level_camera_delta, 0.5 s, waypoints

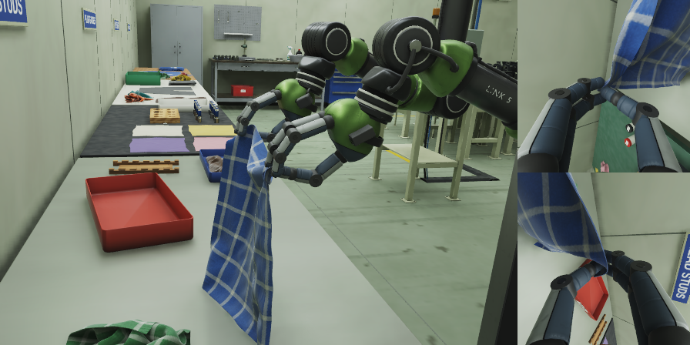R -21 174 864, -83 50 -24, -50 -87 -6, 0, tips 0 -7 146, 12 2 146, -12 3 148. L 34 174 610, -86 49 -12, 47 87 15, 0, tips 0 4 142, 12 -7 145, -12 -1 143. Base. Camera 1316, 1 29 96, 100 -4 0

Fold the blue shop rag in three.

R511491508504504501500t500523487i500483491m500480489 L513491496499499499500t500487493i500514494m500509495 B500500500
